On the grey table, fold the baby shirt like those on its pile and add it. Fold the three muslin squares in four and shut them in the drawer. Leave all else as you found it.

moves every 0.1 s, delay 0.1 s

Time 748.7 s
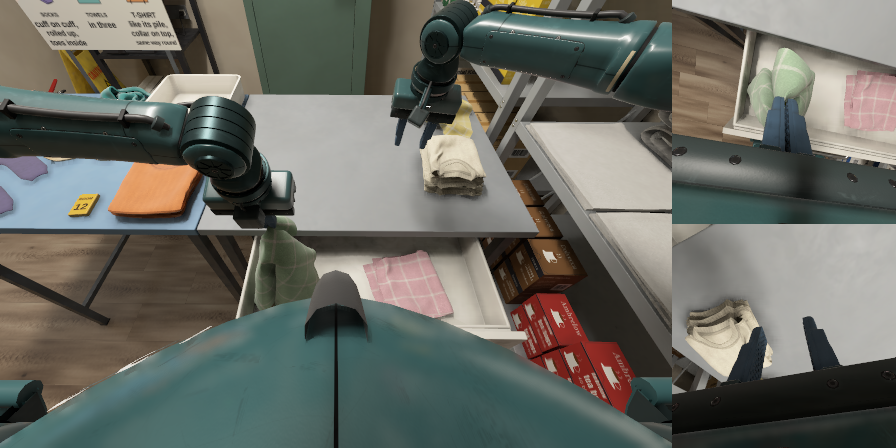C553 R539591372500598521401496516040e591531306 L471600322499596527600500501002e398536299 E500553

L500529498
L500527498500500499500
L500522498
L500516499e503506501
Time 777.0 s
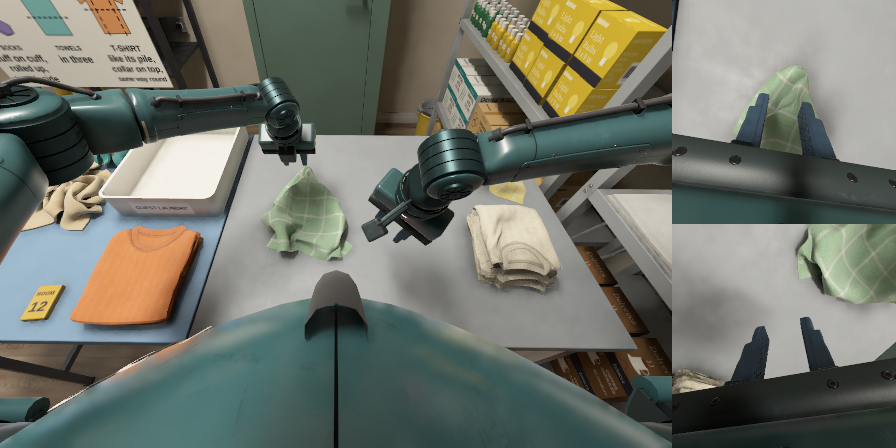C553 R523604325486595528419473552035e602531300 L473611380501591540600499502033e418544310 E500553

R494504504499483496500 L489498479496498497500
R493505503499484496503 L488499476496498497500
R493505503499485497500 L487499475495498497500
R494505503499486497496 L487498474494498496503
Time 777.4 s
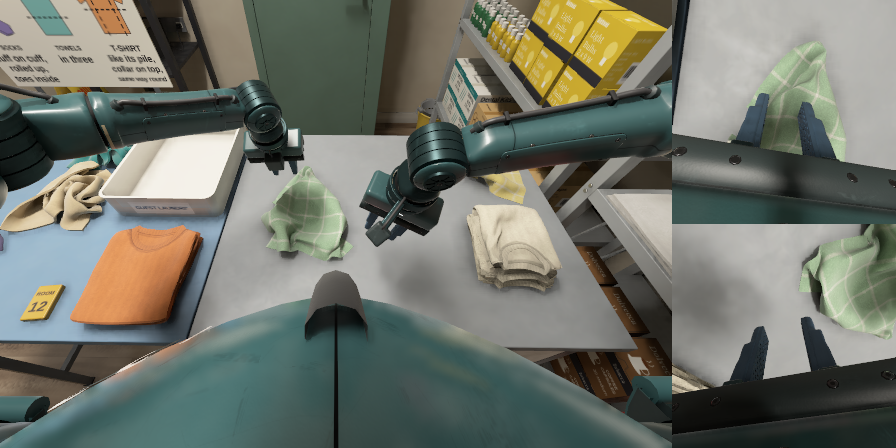C553 R520606327485596523407479531038e599531302 L468611370504594535600494505033e409543306 E500553

R495505503499487497500 L488498473494497496500
R494505503499488497500 L488499472494497497495
R494505503499489498500 L488500472494497497500
R495505503500492498500 L489500474494498496500e482497488
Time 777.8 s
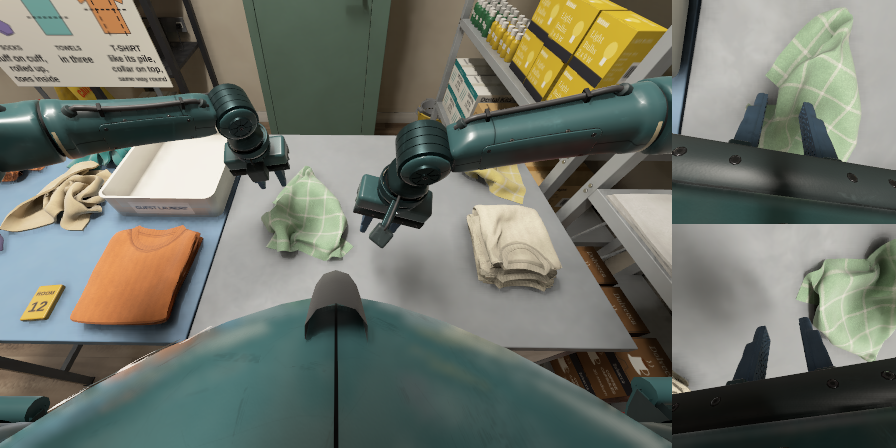C553 R518608328486597518402483513033e596532304 L463610358507596527599489510031e399543300 E500553

R495505503500494499500 L490500475494497496500
R495505503499495499500 L491499476495497497500
R495506502499496500503 L493500478495498497500
R495507503500497501500 L494501481495498497500
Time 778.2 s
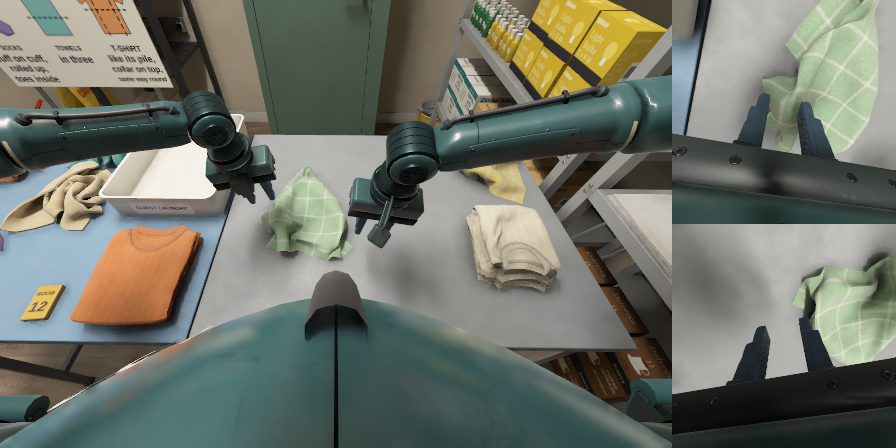C553 R515611329485598516401484505036e593533306 L459610347512597520598485515031e392542295 E500553

R494509503500497501500 L496501483496498497500
R494510503499497500496 L497503484496498498500
R494510503499498500500 L498507485496497498500
R494510502500498501500 L499511486496497498500
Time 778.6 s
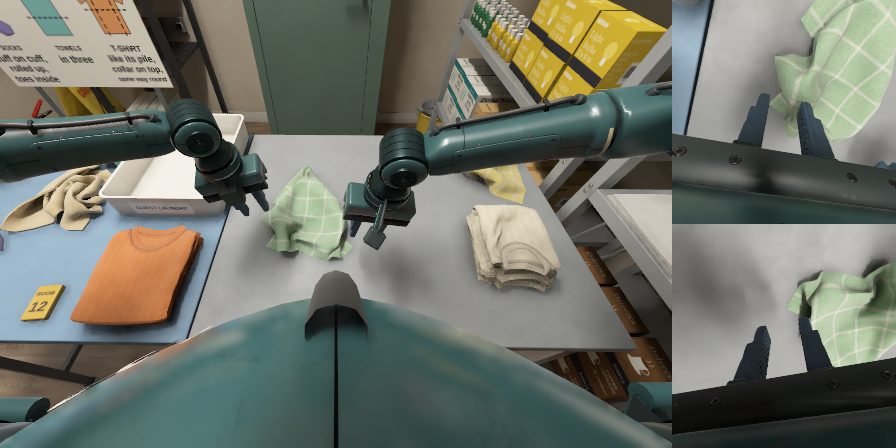C553 R513615330484598515401484502032e590536307 L458612340515598515596482520031e389544292 E500553

R494510502500498501500 L499514486496498499500
R495509502 L498515487496498499500
R496509502500499500500 L499515488497497498500
R496508502500498500500e495501503 L499513490498498498500
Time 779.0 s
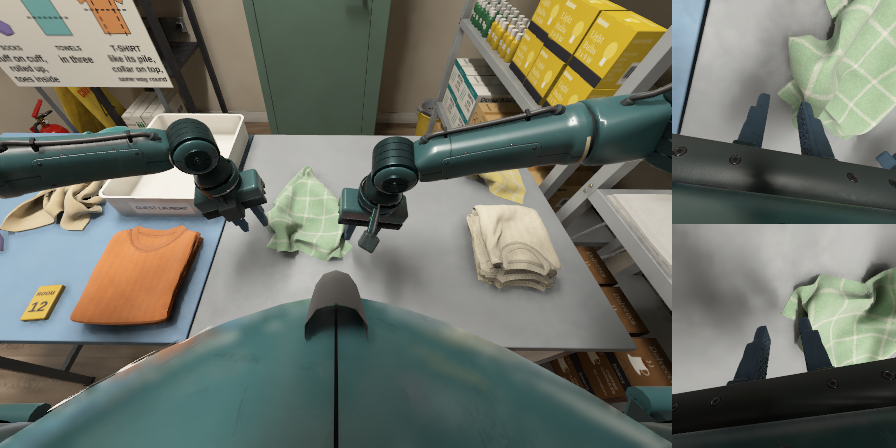C553 R511619331483598514401483500032e588538308 L457618336517598511595481524031e387546290 E500553

R497506502 L499510492498499499500
R498503502 L499507495498499500500
R499501500500500501500
hold
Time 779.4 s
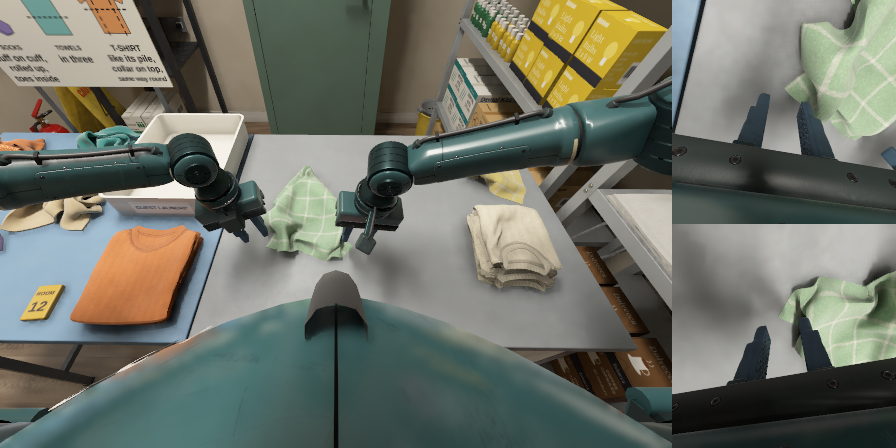C553 R510620332483598514401483498032e587539309 L457621333517598509595481526031e387548289 E500553

R500500500
hold
R500503501499500499500 L501502500500500501500
R500507502499500497500 L502506500500500503500
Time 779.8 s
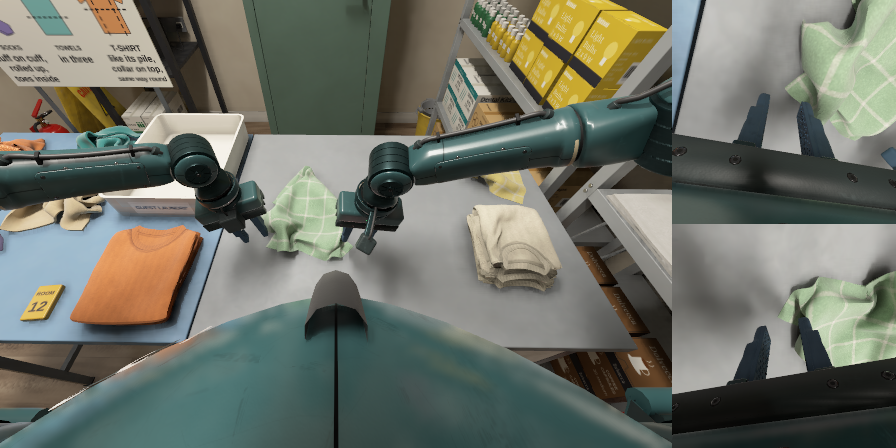C553 R510621332483598514401483498032e587539309 L457621333517598509595482526031e387548289 E500553

R501511504499500495500 L502511501500500504500e508500508
R501513505499500494500 L502513501500500505500
R501515505498500494500 L502513500501500506500
R500515505498500495500 L502514500501500506500
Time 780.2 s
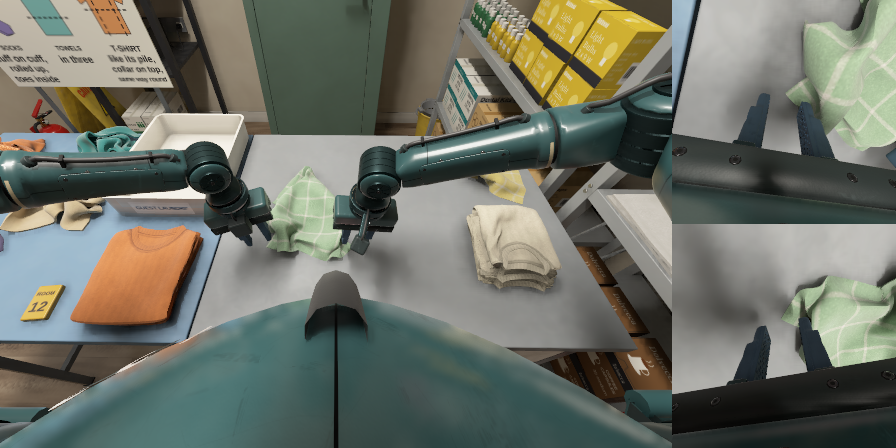C553 R510627334492599511400492499032e581541311 L458627333508599509596490526031e391549293 E500553

R500513504499500496500 L502513501500499504500
R500511502500500497500 L503511501500499503500
R499508501500500498500 L504508500500500502500
R497505501 L505505501
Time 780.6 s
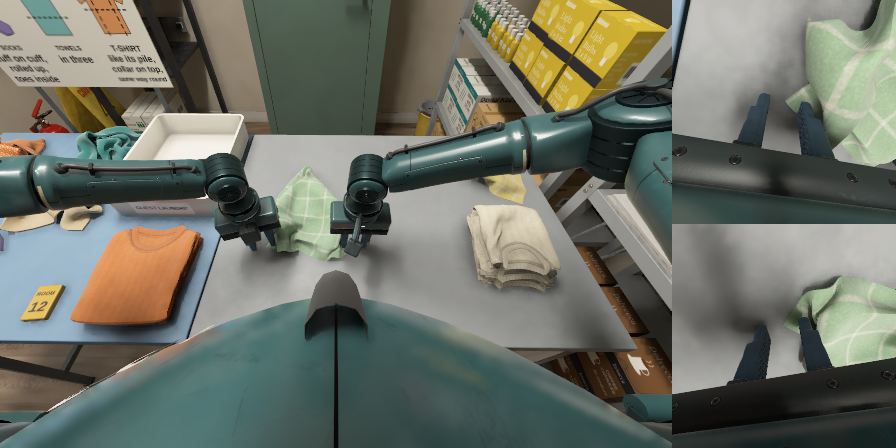C553 R510631335496599510400496499032e577544312 L460631334504599509596493526031e395551296 E500553

R495504500 L505504502
R494503499 L505503501
R496503499 L503503501
R498504500 L502504501
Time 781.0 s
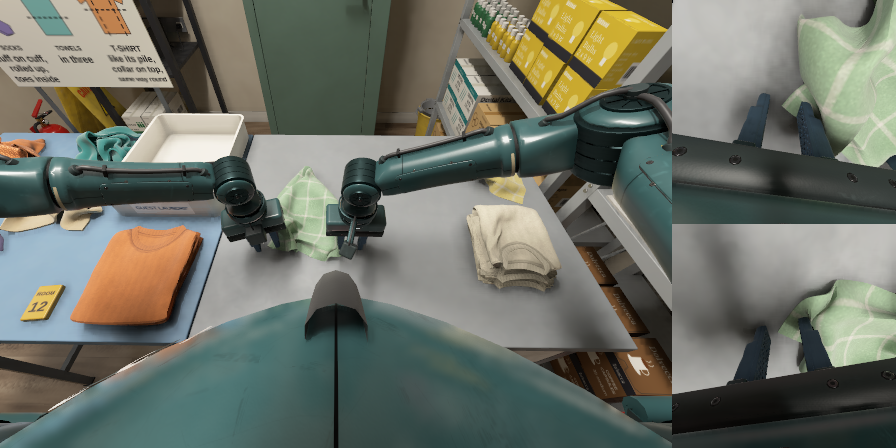C553 R508633335496599510400496499032e575545312 L461632335504600509596494526031e396552297 E500553

R499504500 L501504500
R500503500
R500504500 L500503500
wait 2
R500504500500500500495 L500503500500500500496
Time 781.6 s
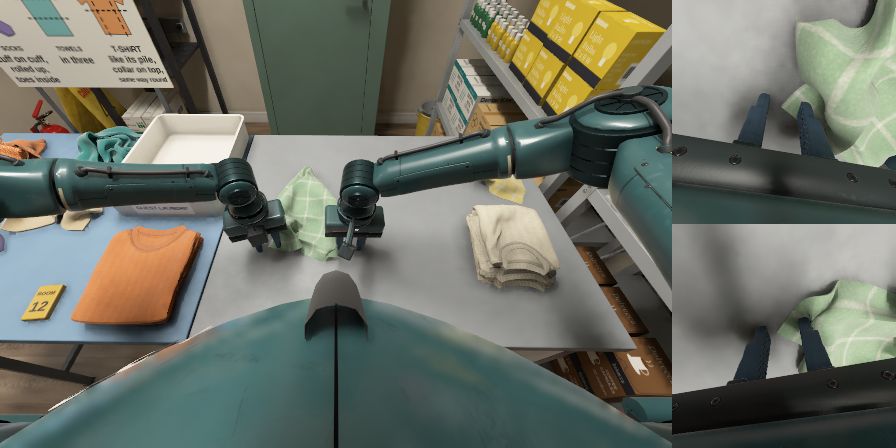C553 R508633335496599510400496499032e575545312 L462633335504599509596494526031e397553297 E500553

hold
R499504500
L502503500
R500504500500500500496 L502503500500500499495
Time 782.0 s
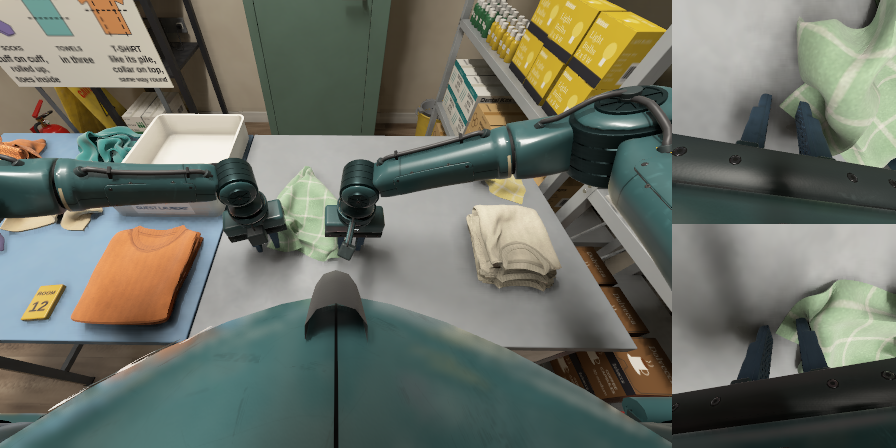C553 R508633335496599511400496499027e575545312 L461633335503600509596494526028e397552297 E500553

hold
R501504500500500500495 L501503500499500499495
hold
hold
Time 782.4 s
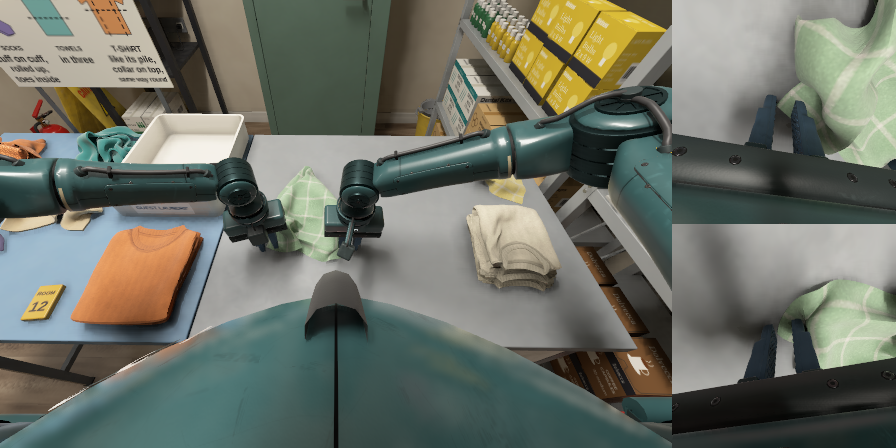C553 R507633335495599511400495499018e575546312 L462633335504600509596493526018e397553297 E500553

hold
R502504500499501499495 L500503500500500500495
hold
R502504500500500499500
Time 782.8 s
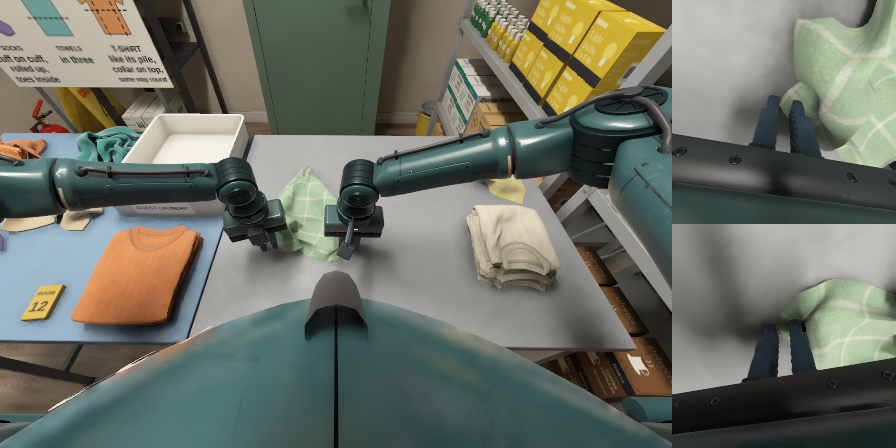C553 R507633335495599510400495499013e575546312 L462633335505599509596493526014e397553297 E500553

R502504500500500499496 L499503499500500500496
hold
L499503499
hold
R502504500500500499497 L499503499499500501497
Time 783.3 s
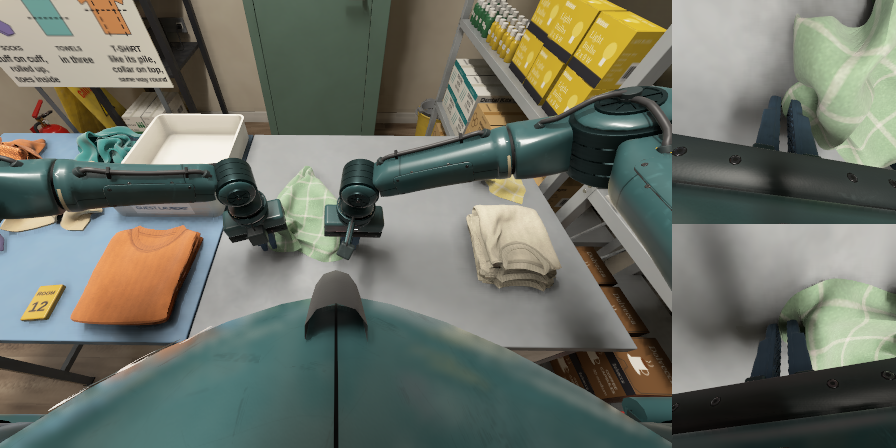C553 R507633335495599510400495499009e575546312 L462633335505599510596493526009e397553297 E500553

hold
R502504499500500499505 L499503500499500501504
hold
R501504499500500500497 L500503499500501500500
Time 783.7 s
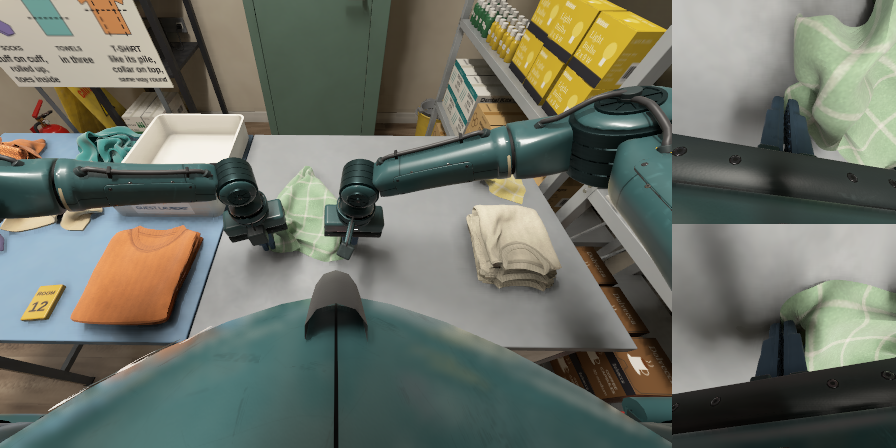C553 R507633335496599511400496499005e575545312 L462633335504600509596494527005e397553297 E500553

L500503499500501500495
hold
hold
hold
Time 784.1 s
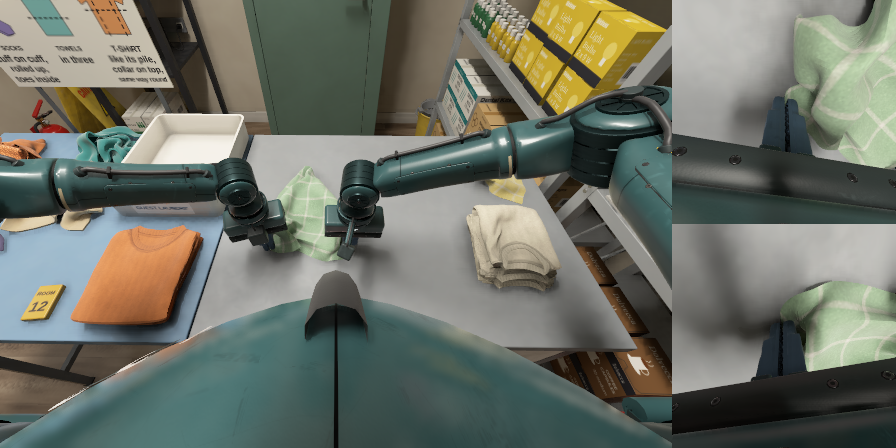C553 R507633335495599511400495499002e575545312 L462633335504599509596493526002e397553297 E500553

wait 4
R502499499499502501500 L498498499500498499500
R504493498499505502500 L497493499500496497500
R505486499500507504500 L497486499501494496500
R505483498501507505500 L496483498502493496500
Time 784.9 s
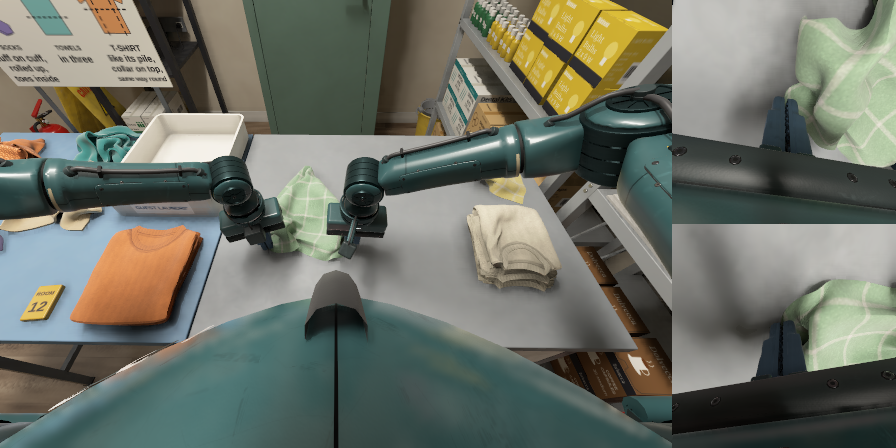C553 R509629334492599511401491507002e579544311 L461629334508599511594489532002e394551295 E500553

R506482498501508505500e515488496 L496482498502493495500
R505483499500508505500 L496483499501493495500
R504485499500507504500 L496486499501494496500
R503488499500506503500 L497489499501496497500
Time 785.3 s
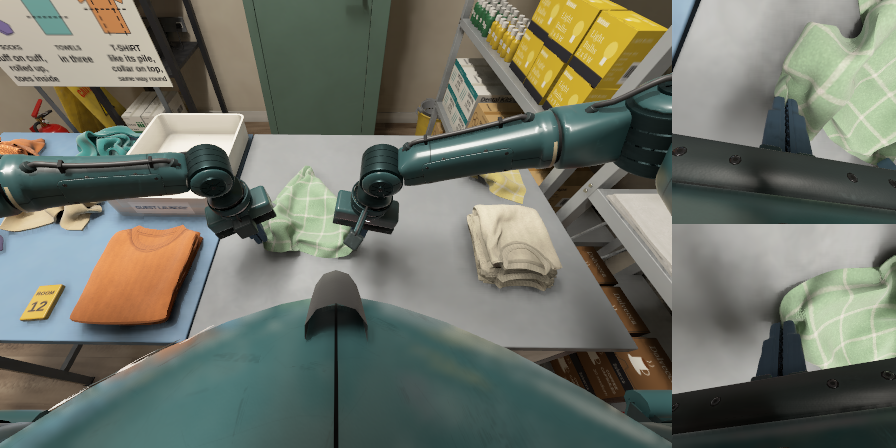C553 R511623334487598513402485516002e585540309 L459622333513598514590483540002e389549291 E500553

R502493499 L499494499
L500498500500499500500
hold
hold
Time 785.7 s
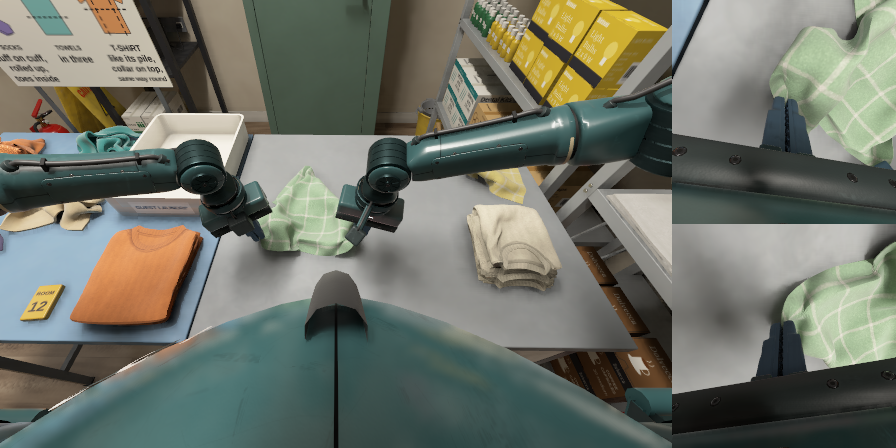C553 R511621333486598513403484519002e586539309 L459621333513598514589482541002e388548290 E500553

hold
hold
R500501499
hold
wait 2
